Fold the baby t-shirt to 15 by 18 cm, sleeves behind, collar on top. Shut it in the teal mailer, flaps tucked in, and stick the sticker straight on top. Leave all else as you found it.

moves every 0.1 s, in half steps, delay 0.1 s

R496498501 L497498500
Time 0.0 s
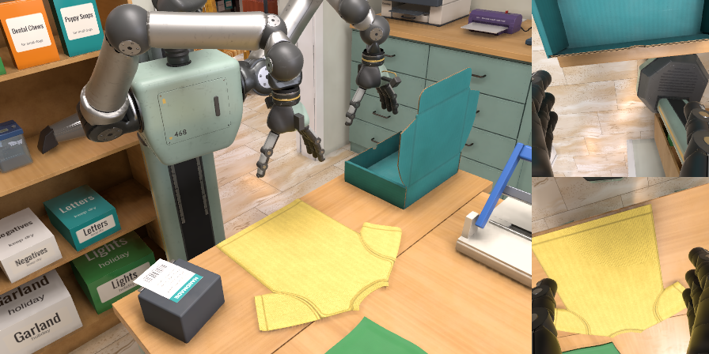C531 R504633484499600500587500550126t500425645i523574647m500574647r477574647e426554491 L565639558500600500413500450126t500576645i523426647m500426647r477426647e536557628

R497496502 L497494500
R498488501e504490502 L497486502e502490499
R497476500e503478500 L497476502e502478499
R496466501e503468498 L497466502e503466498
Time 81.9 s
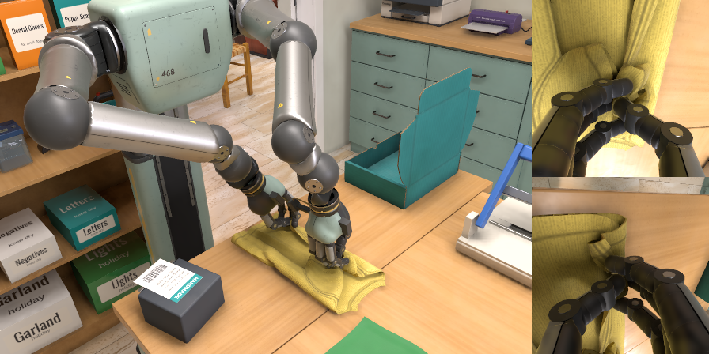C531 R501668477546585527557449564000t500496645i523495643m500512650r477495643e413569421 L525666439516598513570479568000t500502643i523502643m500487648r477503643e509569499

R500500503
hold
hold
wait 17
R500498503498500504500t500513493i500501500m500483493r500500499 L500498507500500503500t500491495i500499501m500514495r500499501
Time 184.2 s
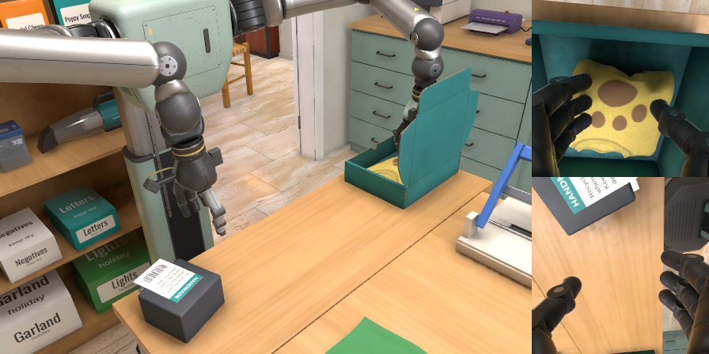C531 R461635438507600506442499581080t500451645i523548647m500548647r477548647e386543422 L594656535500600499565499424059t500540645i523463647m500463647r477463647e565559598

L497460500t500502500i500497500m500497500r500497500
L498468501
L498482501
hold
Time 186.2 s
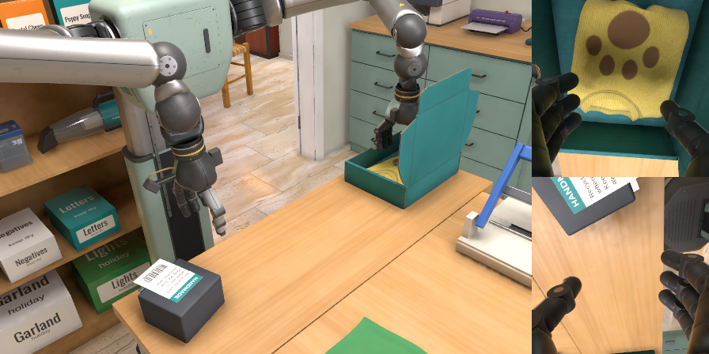C531 R461635438507600506442499581080t500451645i523548647m500548647r477548647e386543422 L579652524499600502565502424082t500551645i523451647m500451647r477451647e565556591

L476512488500502500500t500501500i500499500m500499500r500499500
L480516490t500504500i500496500m500496500r500496500
L483518490t500501500i500499500m500499500r500499500
L484518492t500505500i500496500m500496500r500496500
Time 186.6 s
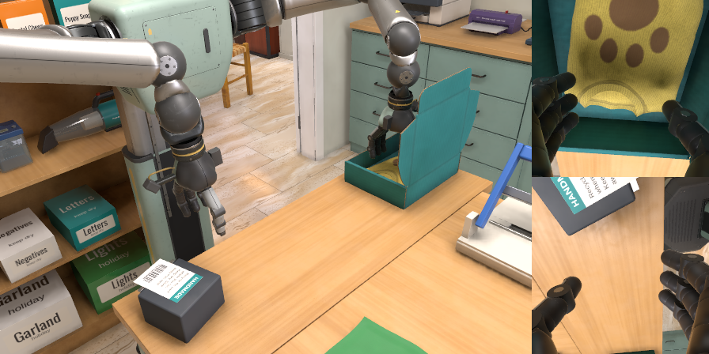C531 R461635438507600506442499581080t500451645i523548647m500548647r477548647e386543422 L574655521499600502564502423087t500553645i523448647m500448647r477448647e566557588

L484518492t500502500i500499500m500499500r500499500
L486518495t500505500i500496500m500496500r500496500
L489516496t500501500i500499500m500499500r500499500
L492514496t500504500i500496500m500496500r500496500
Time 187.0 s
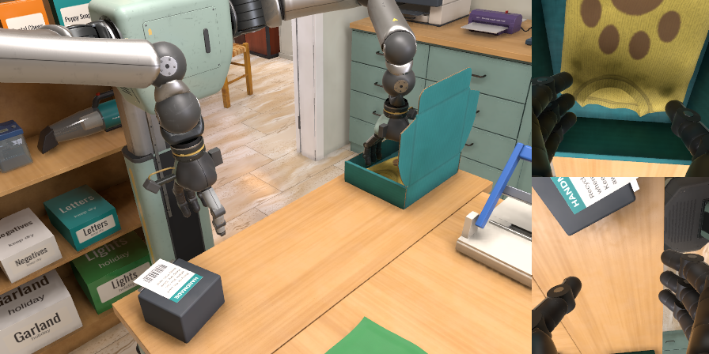C531 R461635438507600506442499581080t500451645i523548647m500548647r477548647e386543422 L572660519499600502564502423093t500556645i523445647m500445647r477445647e566559586

L493510498t500507500i500493500m500493500r500493500
L494504499t500508500i500492500m500492500r500492500
hold
hold
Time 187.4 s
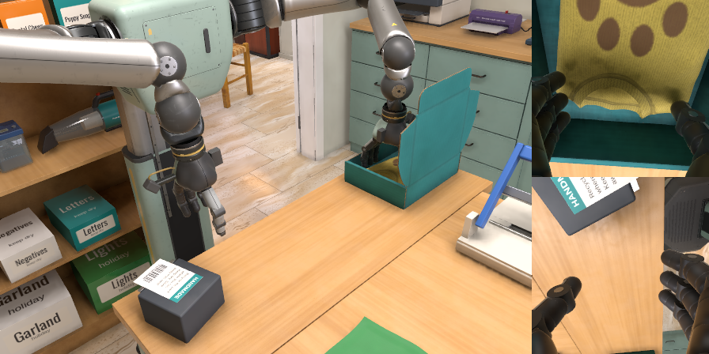C531 R461635438507600506442499581080t500451645i523548647m500548647r477548647e386543422 L571662518499600502564502423107t500563645i523438647m500438647r477438647e566560585

L498498501
hold
L498502501
L498506501
L498510501
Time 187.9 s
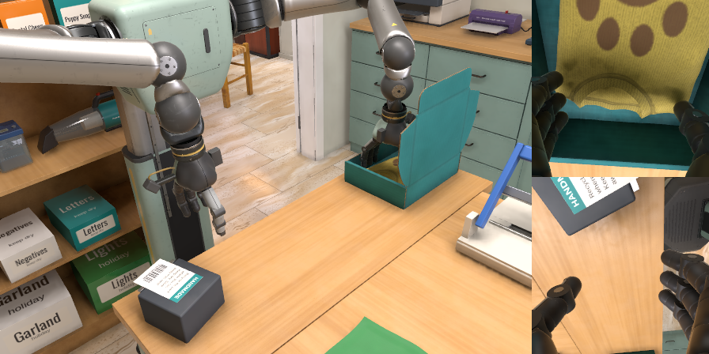C531 R461635438507600506442499581080t500451645i523548647m500548647r477548647e386543422 L571662518499600502564502423110t500565645i523437647m500437647r477437647e566560584

L498510501
L498508501
L498508501
L498508501
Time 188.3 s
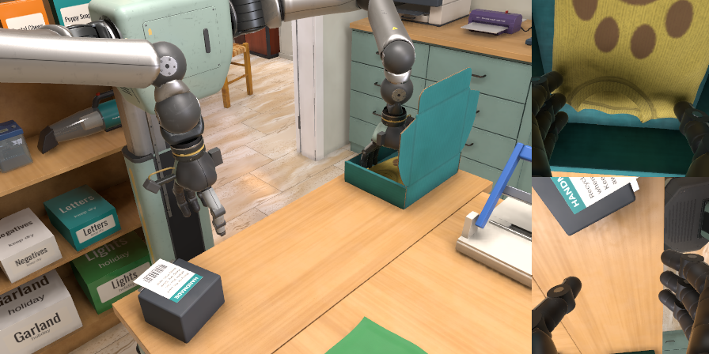C531 R461635438507600506442499581080t500451645i523548647m500548647r477548647e386543422 L571664518499600502564502423110t500565645i523437647m500437647r477437647e566561584

L498508501
L498508501500498500500e500498490
L498508501t500501500
L498508501
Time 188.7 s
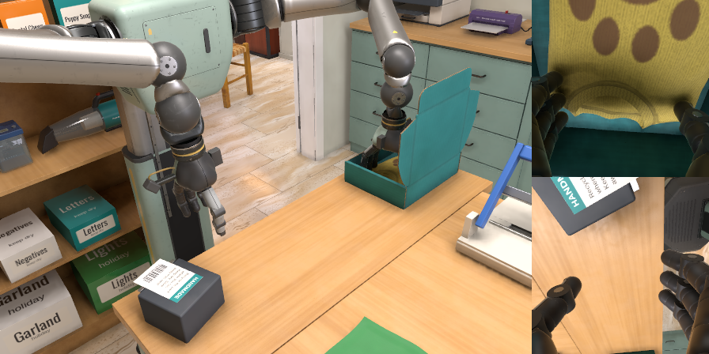C531 R461635438507600506442499581080t500451645i523548647m500548647r477548647e386543422 L571667518499600502565502424110t500565645i523437647m500437647r477437647e567562583

L497510502
L498510501
L498498501
hold
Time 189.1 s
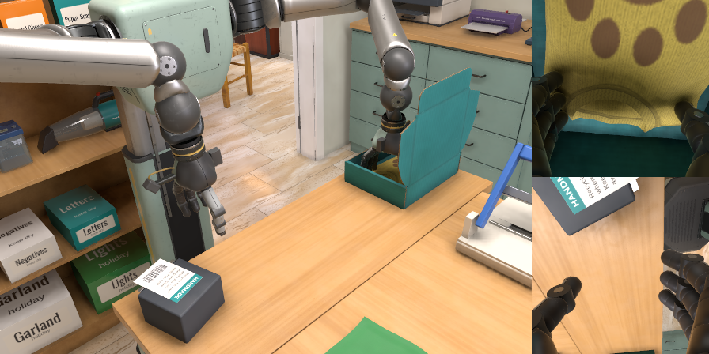C531 R461634438507600506442499581080t500451645i523548647m500548647r477548647e386542422 L571668518499600501565501424110t500565645i523437647m500437647r477437647e567562583

hold
hold
hold
hold
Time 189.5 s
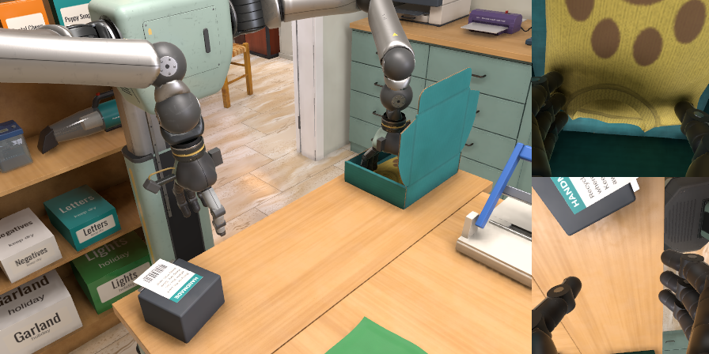C531 R461635438507600506442499581080t500451645i523548647m500548647r477548647e386543422 L571668518499600501565502424111t500566645i523437647m500437647r477437647e567562583

hold
Lt500498500i500501499m500500499
Li500499500m500499500
L500498500t500497501i500501500
Lm500501500
L500500500i500501500m500501500
L500500500t500498500
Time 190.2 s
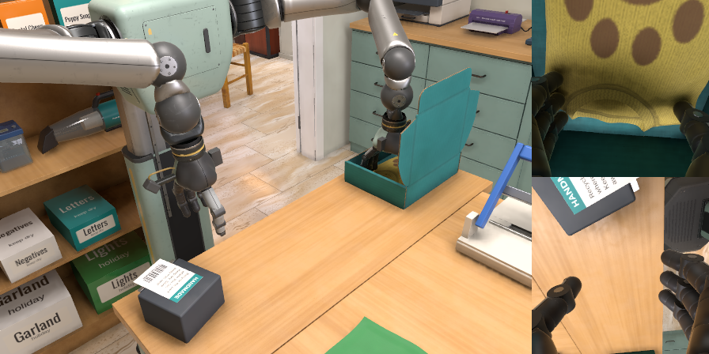C531 R461635438507600506442499581080t500451645i523548647m500548647r477548647e386543422 L571668518499600501565502424110t500564645i523437647m500436647r477437647e567562583

hold
L500500500
hold
L499498498r500501500
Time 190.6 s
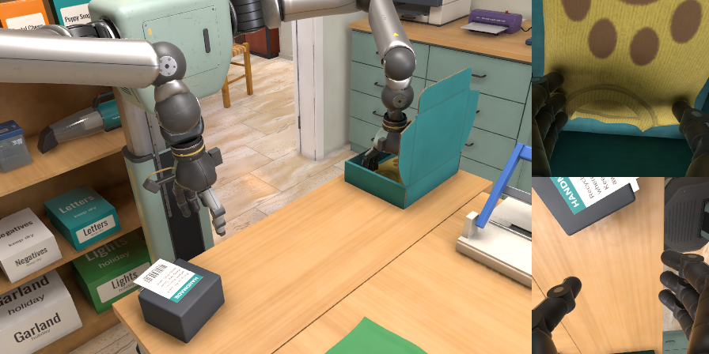C531 R461635438507600506442499581080t500451645i523548647m500548647r477548647e386543422 L571668518499600501565502424108t500563645i523438647m500437647r477437647e567562582

hold
L500500500
L500500500t500499500
L500500500500502500500
Li500501500
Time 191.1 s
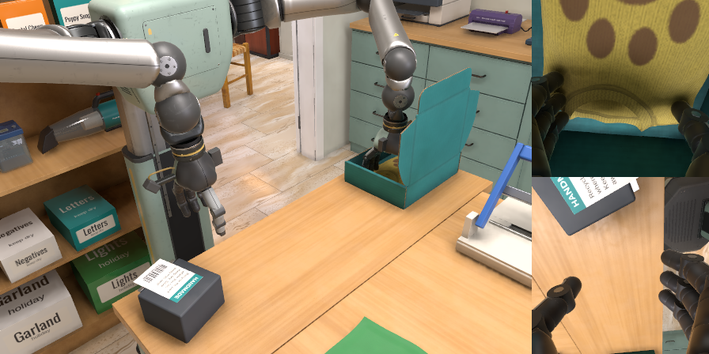C531 R461635438507600506442499581080t500451645i523548647m500548647r477548647e386543422 L572668517499600502565502424107t500562645i523438647m500437647r477438647e567562582

L500498500
Lm500501500
L499500498
L499500498
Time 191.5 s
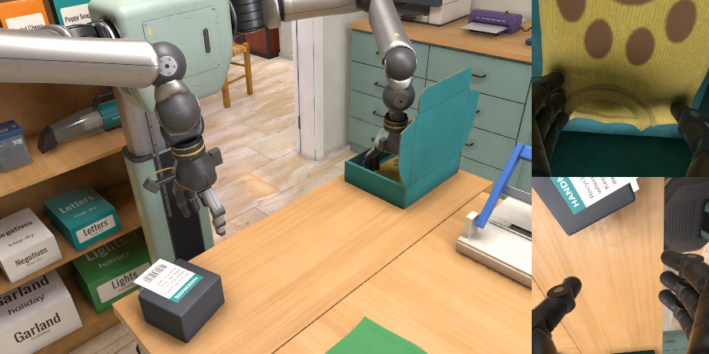C531 R461635438507600506442499581080t500451645i523548647m500548647r477548647e386543422 L572668517499600501564502423106t500561645i523438647m500437647r477438647e567562582

Lr500501500
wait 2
Li500501500
Lt500499500
hold
L498496501
L498490501m500501500
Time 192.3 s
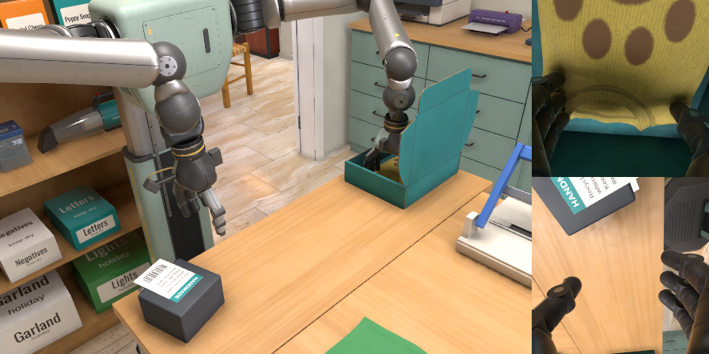C531 R461635438507600506442499581080t500451645i523548647m500548647r477548647e386543422 L572668517499600501564502423104t500560645i523439647m500438647r477439647e567562581

L498484501
L498478501
L498472501r500501500
L498466501i500501500
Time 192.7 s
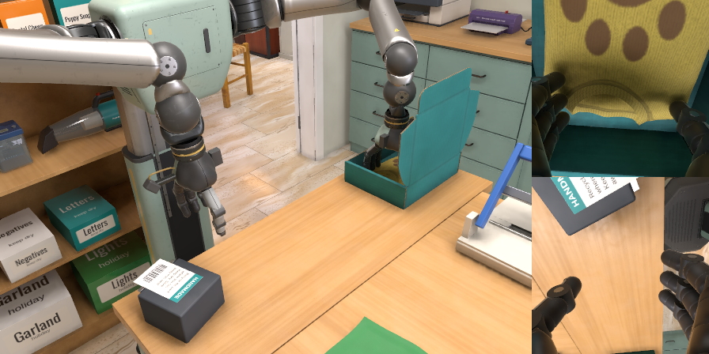C531 R461635438507600506442499581080t500451645i523548647m500548647r477548647e386543422 L572664517499600501564502423103t500560645i523439647m500439647r477439647e567561582

L502460503
L504464505t500499500i500503500m500502500r500501500
L501482504t500497500i500505500m500505500r500505500
Li500505500m500504500r500504500
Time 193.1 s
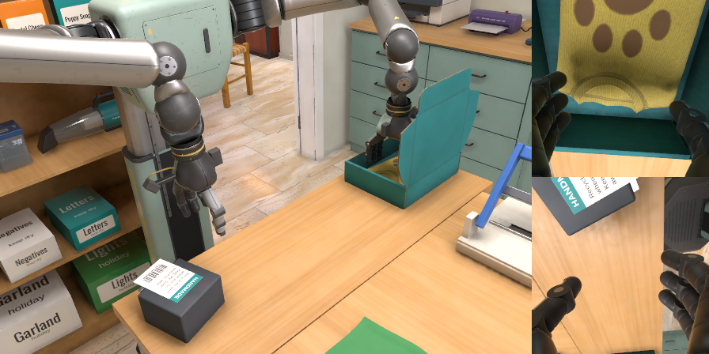C531 R461635438507600506442499581080t500451645i523548647m500548647r477548647e386542422 L573657517499600501564502424102t500560645i523441647m500440647r477440647e566558584

Li500505500m500504500r500504500
Lt500498500i500504500m500504500r500504500
Lt500498500i500503500m500504500
Lt500497500m500503500r500503500
Lt500498500m500499500r500499500
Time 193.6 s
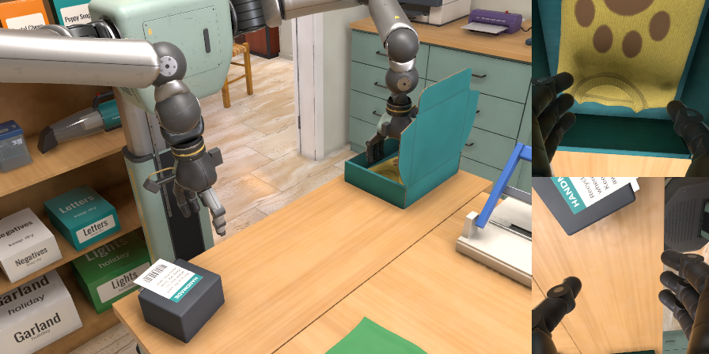C531 R461635438507600506442499581080t500451645i523548647m500548647r477548647e386543422 L573657518499600502564502423093t500557645i523447647m500446647r477446647e566558584

Lt500499500i500502500m500501500r500501500
hold
L497506502i500501500m500501500r500500499
L494514505t500502500i500496500m500498500r500498500
L494516505t500503500i500494500m500496500r500496500
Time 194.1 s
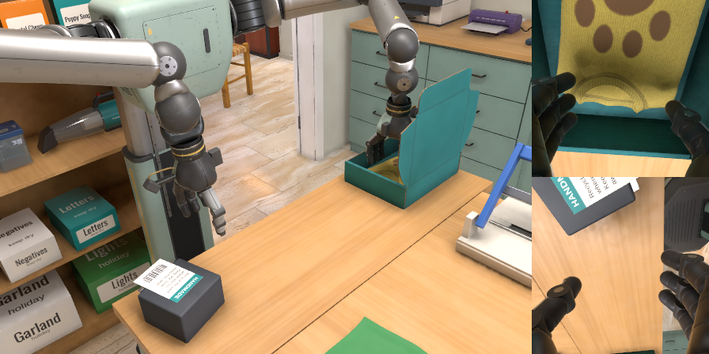C531 R461635438507600506442499581080t500451645i523548647m500548647r477548647e386542422 L573658518499600502564502423091t500556645i523449647m500447647r477447647e566558584

L494514505t500502500i500496500m500498500r500498500
L495514504t500504500i500495500m500495500r500496500
L494512502t500502500i500498500m500498500r500498500
L494512502t500505500i500496500m500495500r500495500
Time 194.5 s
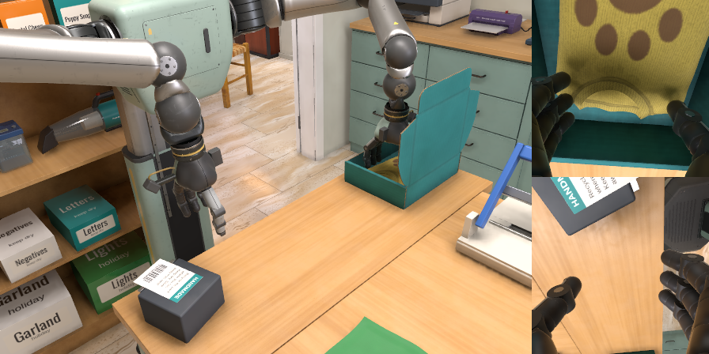C531 R461635438507600506442499581080t500451645i523548647m500548647r477548647e386542422 L572662518499600502564502423096t500558645i523443647m500444647r477444647e566560584

L495512504t500502500i500499500m500499500r500499500
L497510502t500504500i500496500m500496500r500496500
L498510501t500505500i500495500m500495500r500495500
L498510501i500495500
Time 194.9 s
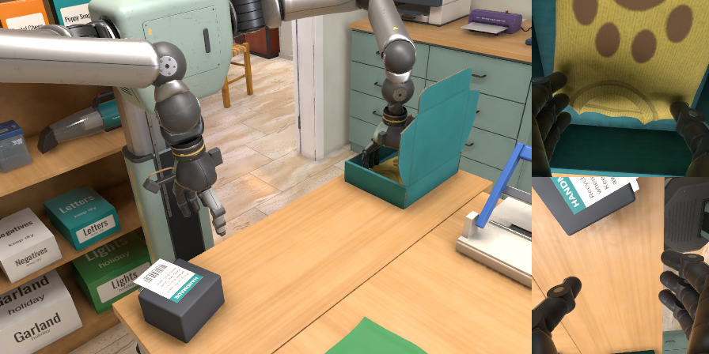C531 R461635438507600506442499581080t500451645i523548647m500548647r477548647e386543422 L571664519499600502564502423103t500561645i523440647m500440647r477440647e566561584

L498508501t500501500i500499500m500499500r500499500
L498506501t500502500i500498500m500499500r500499500
L498506501i500499500
L498506501
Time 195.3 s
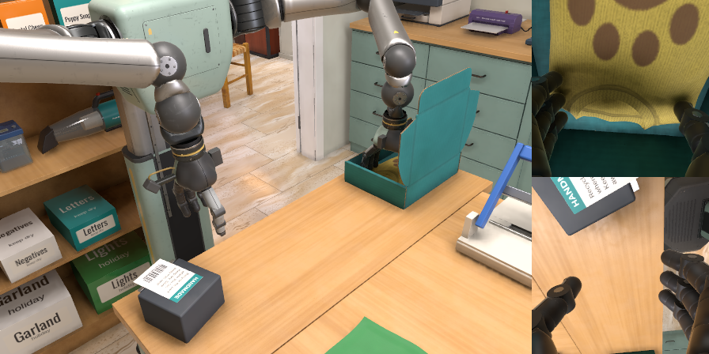C531 R461635438507600506442499581080t500451645i523548647m500548647r477548647e386543422 L572667519499600502564502423111t500565645i523436647m500436647r477437647e567562584

L498506501t500499500i500502500m500501500r500501500
Lt500495500i500501500
L499500498500498500500t500491501i500503500m500502500r500503500
Lt500488502i500504501m500504501r500504501
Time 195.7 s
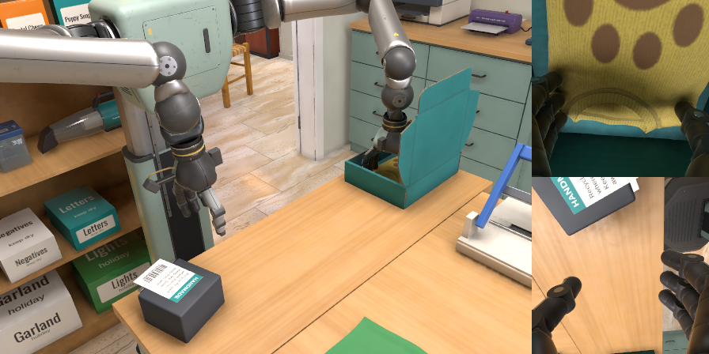C531 R461635438507600506442499581080t500451645i523548647m500548647r477548647e386542422 L572668519499600501564502424110t500564645i523437647m500437647r477437647e567563583

Li500504501r500504501
L500500500t500492501i500504501m500504501
L500500500r500502500
L500500500t500495500m500502500r500502500
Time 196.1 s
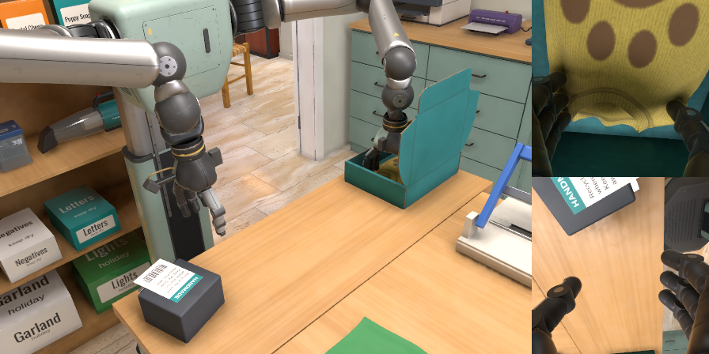C531 R461635438507600506442499581080t500451645i523548647m500548647r477548647e386543422 L572668518499600501565501424099t500557647i523440648m500440648r477440648e567563583

Lt500495500i500502500m500502500r500502500
L500500500t500495500i500503500m500503500r500503500
Li500503500
Lt500496500i500503500m500503500r500503500
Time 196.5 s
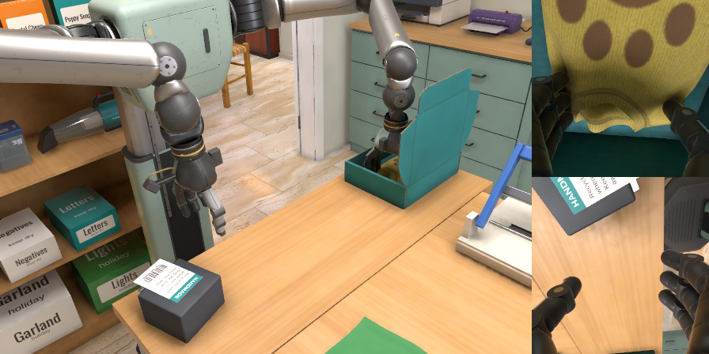C531 R461635438507600506442499581080t500451645i523548647m500548647r477548647e386543422 L572668518499600501565502424093t500553646i523443648m500443648r477443648e567563583

L500500500t500495500i500503500r500503500
Li500503500m500503500
L499500498t500495500i500503500r500503500
L499500498i500504500m500503500
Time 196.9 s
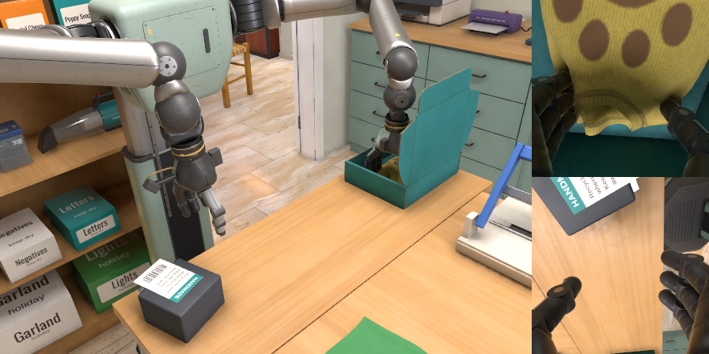C531 R461635438507600506442499581080t500451645i523548647m500548647r477548647e386543422 L573668517499600501565502424087t500550646i523446648m500446648r477446648e567563582

Lt500495499m500503499r500503499
L500500500i500503499m500503499
L502500499t500495499i500504499m500503499r500503499
Lt500495500i500504500m500504500r500503500
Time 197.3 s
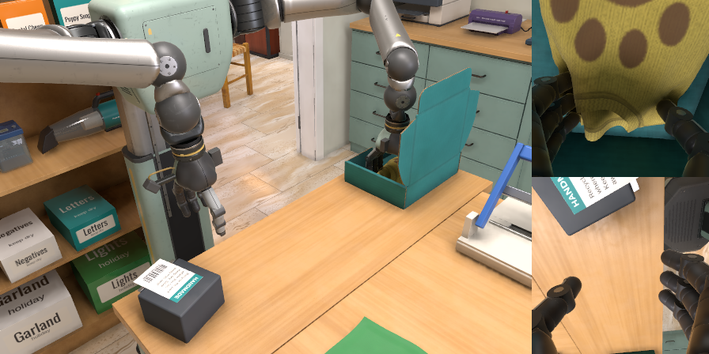C531 R461635438507600506442499581080t500451645i523548647m500548647r477548647e386543422 L573668517499600501565502424079t500546645i523449647m500449647r477450647e567563582

L500498500t500494500i500504500m500504500r500504500
Lt500494500i500505500m500504500r500504500
Lm500504500r500504500
Lt500493499i500507500m500506500r500506500
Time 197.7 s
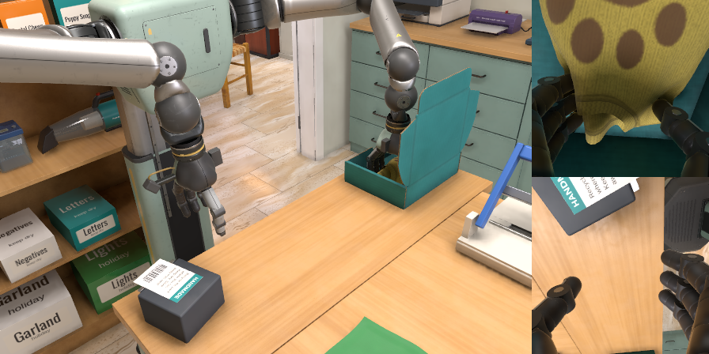C531 R461635438507600506442499581080t500451645i523548647m500548647r477548647e386543422 L573668517499600501565502424070t500541645i523454647m500454647r477454647e567563581

Lt500496500
Lm500504500r500504500
Lt500498500i500504500m500504500r500504500
hold
hold
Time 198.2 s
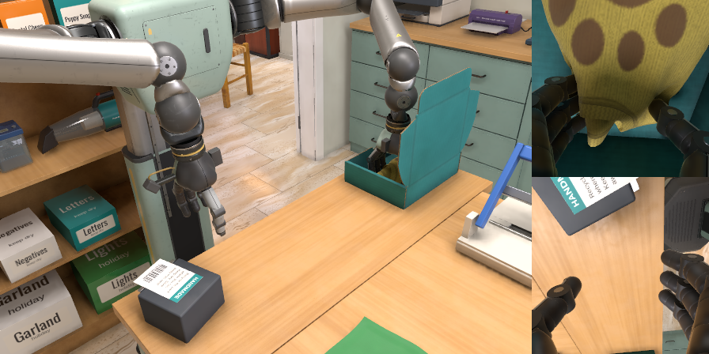C531 R461635438507600506442499581080t500451645i523548647m500548647r477548647e386542422 L573668517499600502565502424060t500538645i523460647m500460647r477460647e567563581

Li500502500r500502500
Lm500502500
L498500501
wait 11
Lt500500499
Lt500502500i500500499m500500499r500499500
Lt500503500i500499500m500499500
Li500499500m500499500r500498500
Lt500503500r500499500
hold
Lt500505501i500498500m500498500r500498500
hold
hold
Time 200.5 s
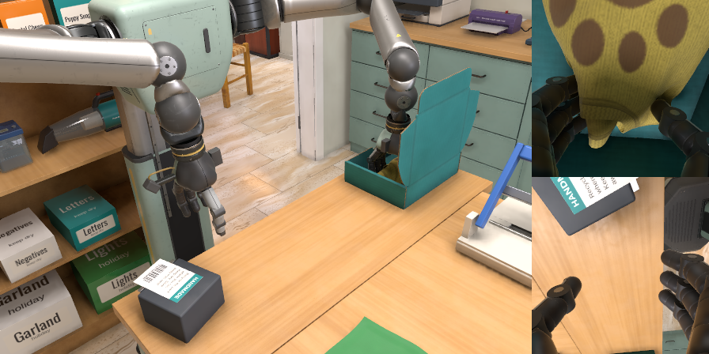C531 R461635438507600506442499581080t500451645i523548647m500548647r477548647e386543422 L573668517499600502565502424062t500541645i523461647m500461647r477461647e567563581

L497500502t500503500
Lt500504500i500498500m500498500r500498500
hold
Lt500505499i500497500m500497500r500497500
hold
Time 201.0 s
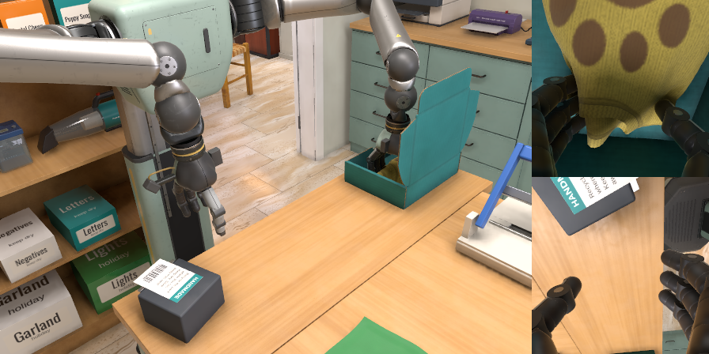C531 R461635438507600506442499581080t500451645i523548647m500548647r477548647e386543422 L573668517499600502565502424069t500545645i523458647m500459647r477459647e567563581

L498498501t500505499i500497500m500496500r500496500
Lm500497500r500498500
Lt500504500i500497500m500496500r500496500
Li500498500m500498500r500498500
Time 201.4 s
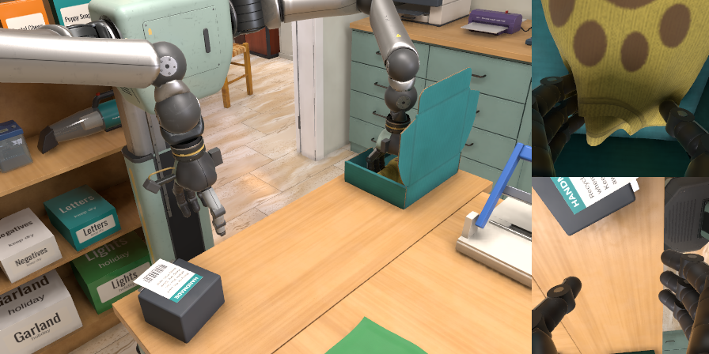C531 R461635438507600506442499581080t500451645i523548647m500548647r477548647e386543422 L573668517499600502565502424077t500550644i523455647m500455647r477455647e567563581

Lt500504500i500496500m500496500r500496500
Li500497500m500497500
hold
Lt500501500
L497498502t500502500i500498500m500498500r500498500
Lt500501501i500499500m500499500r500499500
L498494501i500497500m500497500r500497500
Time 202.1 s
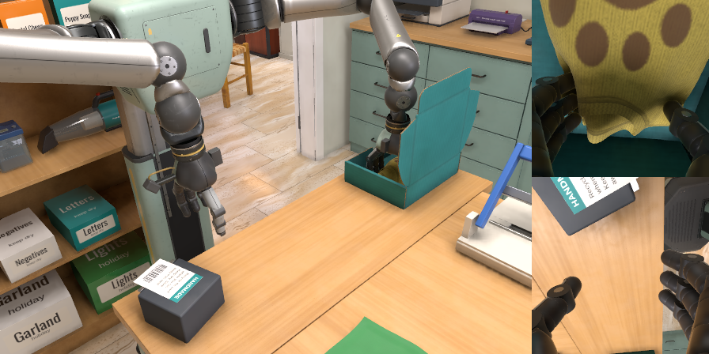C531 R461635438507600506442499581080t500451645i523548647m500548647r477548647e386542422 L573668517499600502565502424085t500554645i523451647m500451647r477451647e567563582

L498490501t500499500i500499500m500499500r500499500
L498484501t500501500i500497500m500497500r500497500
L498478501t500499500i500499500m500499500r500499500
L498472501t500502500i500497500m500497500r500497500
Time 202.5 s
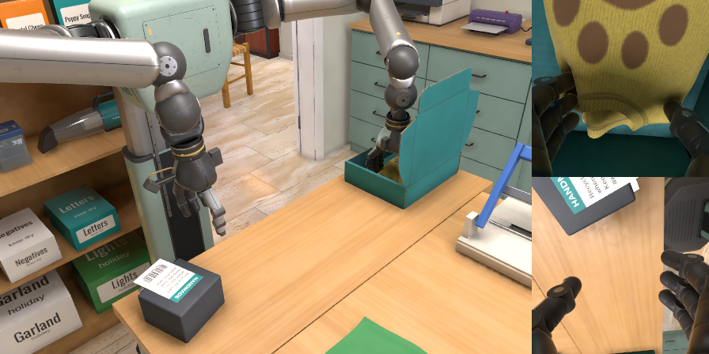C531 R461635438507600506442499581080t500451645i523548647m500548647r477548647e386543422 L573666517499600501565502424087t500554645i523449647m500449647r477449647e567563582

L497468502t500501500i500499500m500499500r500499500
L500462503t500503500i500497500m500497500r500497500
L505458506t500501500i500499500m500499500r500499500
L512456513t500503500i500497500m500497500r500497500e497478510
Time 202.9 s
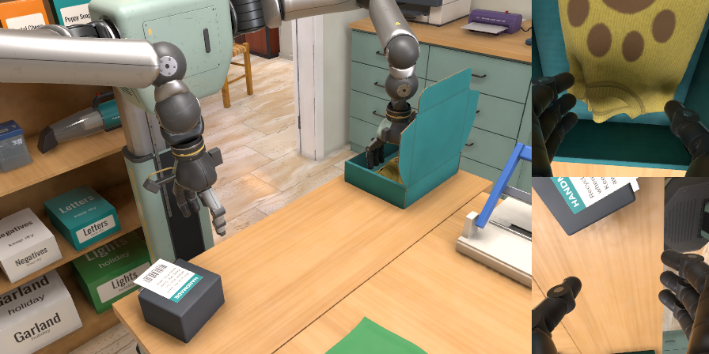C531 R461635438507600506442499581080t500451645i523548647m500548647r477548647e386542422 L573659517499600501565502424091t500556645i523447647m500447647r477447647e566559585

L520456520t500501500i500499500m500499500r500499500
L530456527t500502500i500497500m500497500r500497500
L538458534t500501500i500499500m500499500r500499500e494472522
L544466539t500502500i500498500m500498500r500498500e494472525
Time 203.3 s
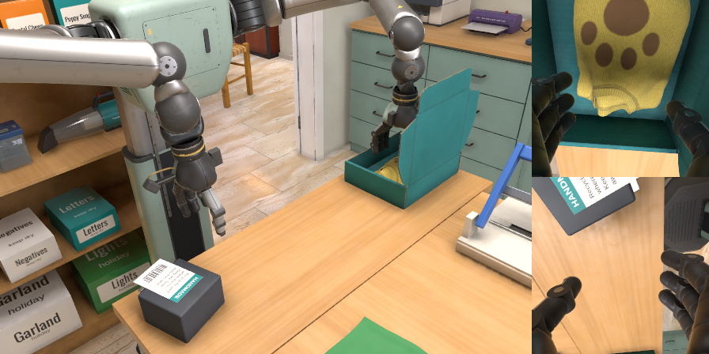C531 R461635438507600506442499581080t500451645i523548647m500548647r477548647e386543422 L579649522499600501565502424095t500557645i523445647m500445647r477444647e565554590

L548472544
L549480546t500502500i500498500
L549486543
L544490539m500498500r500499500
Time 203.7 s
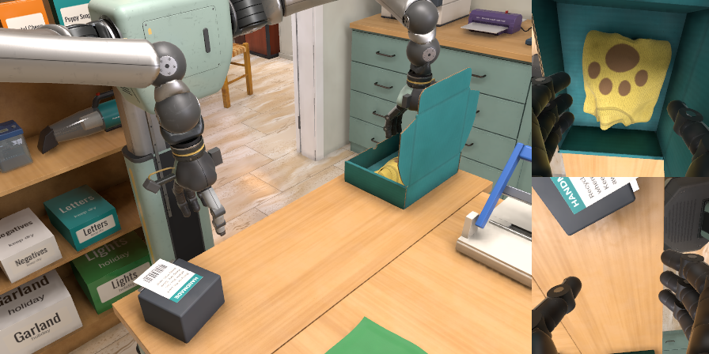C531 R461635438507600506442499581080t500451645i523548647m500548647r477548647e386542422 L589644530499600501565502424097t500558645i523443647m500444647r477443647e564552595

L534492532
L519494518m500499499r500499499
L506496508
hold
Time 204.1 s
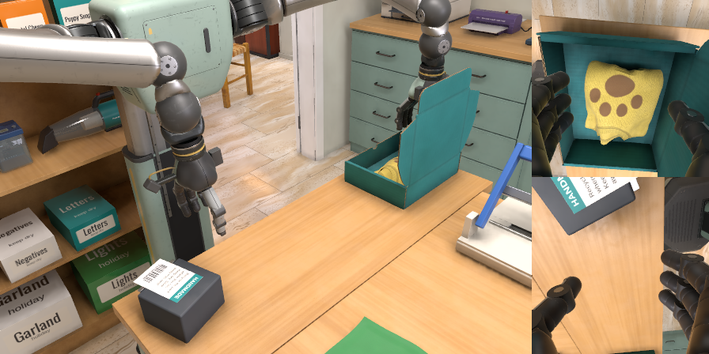C531 R461635438507600506442499581080t500451645i523548647m500548647r477548647e386542422 L597643537498600501565502424099t500559645i523443647m500442647r477443647e564553599

hold
hold
L492500496
L486500491
L482502489
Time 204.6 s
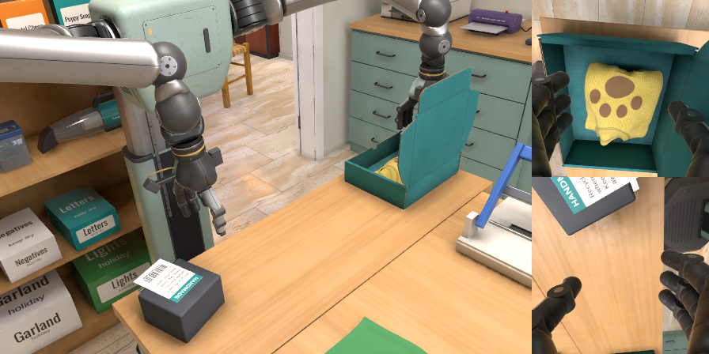C531 R461635438507600506442499581080t500451645i523548647m500548647r477548647e386542422 L597643537499600502565502424099t500559645i523443647m500442646r477442646e564553598

L478502487m500501500
L476504485
L474506482t500500499i500500499r500501500
L473506480
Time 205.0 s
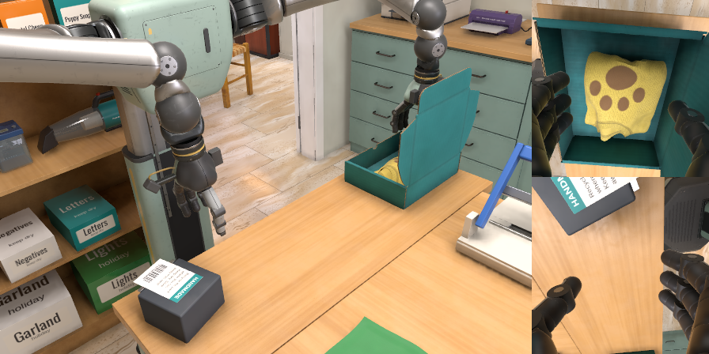C531 R461635438507600506442499581080t500451645i523548647m500548647r477548647e386542422 L593644534499600502565502424098t500559645i523443647m500443646r477442646e564553597

L473508480t500499500e501492482
L471510482i500501500m500501500e502498483
L470512480t500499500r500501500e504504485
L470514480e503500480
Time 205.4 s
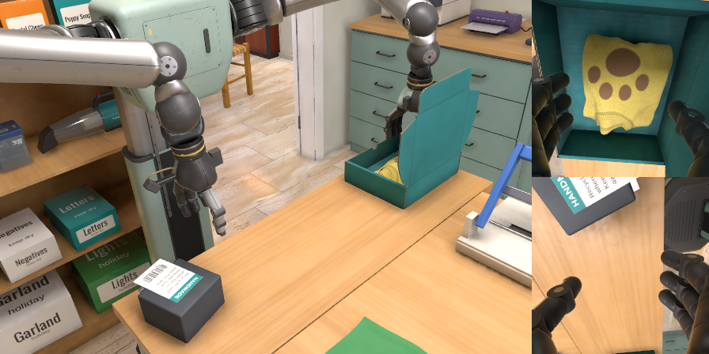C531 R461635438507600506442499581080t500451645i523548647m500548647r477548647e386543422 L587646529499600502565502424098t500558645i523443646m500443646r477443646e564553595

L472516479
L472516479
L470518480
L470522480
